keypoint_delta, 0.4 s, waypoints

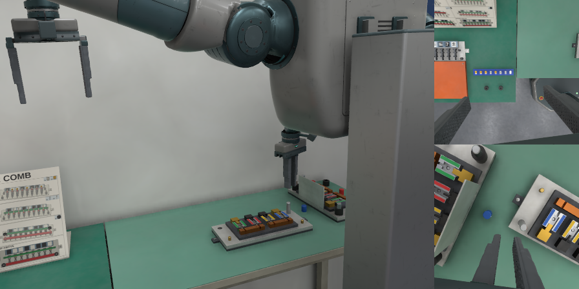R 250 486 1257, -1 100 2, -75 1 -66, 22. L -373 73 822, 0 100 0, 88 0 48, 128. Base. Camera 608, -1 25 97, 100 5 0

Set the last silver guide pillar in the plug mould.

R531485570480498533518501477 L500500500 B500500500
